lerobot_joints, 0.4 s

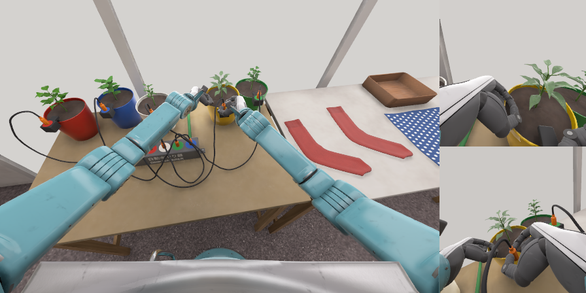R joints 41 11 -44 83 -4 -42 105, 644 -7 155, 45 72 -52, 86 -51 4, 5, tips 20 34 105, 18 62 109, 6 45 62. L joints 56 6 -44 53 17 -32 83, 720 37 129, 36 -68 -64, -89 -45 -1, 0, tips 19 -40 106, 20 -50 107, 6 -45 63. Torso joints 326. Base. Head 0 54. Camera 134 0 592, 59 0 -81, 0 -100 0
{"right_j1.pos": 40.6, "right_j2.pos": 10.5, "right_j3.pos": -43.7, "right_j4.pos": 82.9, "right_j5.pos": -3.8, "right_j6.pos": -42.1, "right_j7.pos": 105.0, "right_grip.pos": 5, "right_thumb_x.pos": 20.1, "right_thumb_y.pos": 34.1, "right_thumb_z.pos": 105.5, "right_index_x.pos": 18.5, "right_index_y.pos": 62.1, "right_index_z.pos": 108.6, "right_middle_x.pos": 6.2, "right_middle_y.pos": 45.5, "right_middle_z.pos": 62.2, "left_j1.pos": 55.6, "left_j2.pos": 5.9, "left_j3.pos": -44.0, "left_j4.pos": 52.6, "left_j5.pos": 17.4, "left_j6.pos": -32.1, "left_j7.pos": 83.5, "left_grip.pos": 0, "left_thumb_x.pos": 19.1, "left_thumb_y.pos": -40.3, "left_thumb_z.pos": 106.1, "left_index_x.pos": 19.6, "left_index_y.pos": -49.6, "left_index_z.pos": 107.0, "left_middle_x.pos": 6.4, "left_middle_y.pos": -45.4, "left_middle_z.pos": 62.5, "t1.pos": 326.3, "forward.pos": 0.0, "left.pos": 0.0, "turn_left.pos": 0.0, "pan.pos": 0.0, "tilt.pos": 53.9}

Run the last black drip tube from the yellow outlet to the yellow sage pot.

{"right_j1.pos": 38.6, "right_j2.pos": 13.7, "right_j3.pos": -43.1, "right_j4.pos": 89.8, "right_j5.pos": -2.0, "right_j6.pos": -45.8, "right_j7.pos": 104.3, "right_grip.pos": 16, "right_thumb_x.pos": 18.4, "right_thumb_y.pos": 25.7, "right_thumb_z.pos": 107.1, "right_index_x.pos": 17.2, "right_index_y.pos": 69.2, "right_index_z.pos": 107.1, "right_middle_x.pos": 6.2, "right_middle_y.pos": 43.3, "right_middle_z.pos": 68.9, "left_j1.pos": 55.8, "left_j2.pos": 7.1, "left_j3.pos": -44.3, "left_j4.pos": 55.1, "left_j5.pos": 18.0, "left_j6.pos": -34.3, "left_j7.pos": 84.2, "left_grip.pos": 0, "left_thumb_x.pos": 20.0, "left_thumb_y.pos": -55.7, "left_thumb_z.pos": 96.0, "left_index_x.pos": 22.5, "left_index_y.pos": -37.7, "left_index_z.pos": 98.4, "left_middle_x.pos": 6.0, "left_middle_y.pos": -44.9, "left_middle_z.pos": 62.1, "t1.pos": 326.1, "forward.pos": 0.0, "left.pos": 0.1, "turn_left.pos": 0.0, "pan.pos": 0.0, "tilt.pos": 53.9}
